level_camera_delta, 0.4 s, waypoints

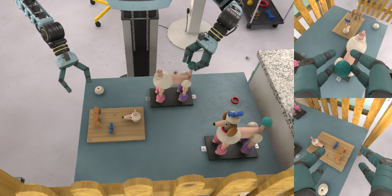R -277 754 590, 39 69 -61, -85 0 -53, 70, tips 19 -43 131, 19 43 131, -19 43 131, -19 -42 131. L 183 729 681, -59 71 -38, -55 0 84, 27, tips 19 22 131, 19 -21 131, -19 -23 131, -19 23 131. Base. Camera 981, 0 82 57, 100 0 0

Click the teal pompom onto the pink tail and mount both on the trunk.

R500500500500500500501t500500500i500500500m500501500r500500500 L500509500500500500499t500499500i500500500m500532485r500469485 B500500500
